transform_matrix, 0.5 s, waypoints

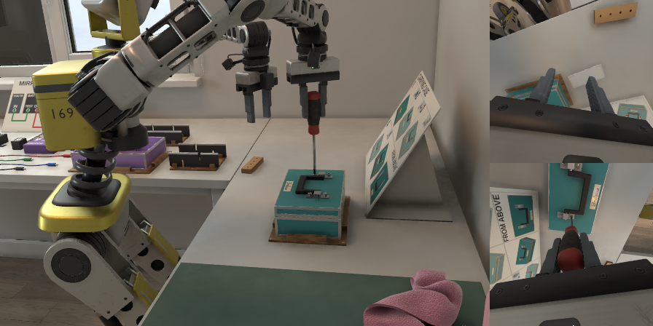R 459 39 244, 0 -1 -100, -99 -11 0, 29. L 340 201 202, 0 0 -100, 71 71 0, 52. Base. Camera 281 -1114 552, 1 94 -34, 100 -3 -6
right matrix: 0.110 -0.994 0.002 0.459 -0.994 -0.111 -0.011 0.039 0.011 -0.001 -1.000 0.244; gripper: 0.029
left matrix: -0.707 0.708 0.001 0.340 0.708 0.707 0.004 0.201 0.002 0.003 -1.000 0.202; gripper: 0.052
base: 0.000 0.000 0.000

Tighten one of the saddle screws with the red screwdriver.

right matrix: 0.486 -0.874 0.004 0.460 -0.874 -0.486 -0.007 0.039 0.008 0.000 -1.000 0.248; gripper: 0.000
left matrix: -0.707 0.708 0.000 0.341 0.708 0.707 0.004 0.201 0.002 0.003 -1.000 0.201
